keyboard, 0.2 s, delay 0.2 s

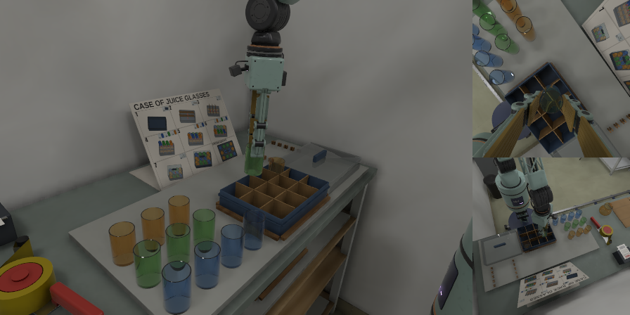R 72 314 806, -1 100 -2, -9 2 100, 52. Camera 1363, 2 40 91, 100 -5 0

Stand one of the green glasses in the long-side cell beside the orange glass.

> d14 f2 w24 x10
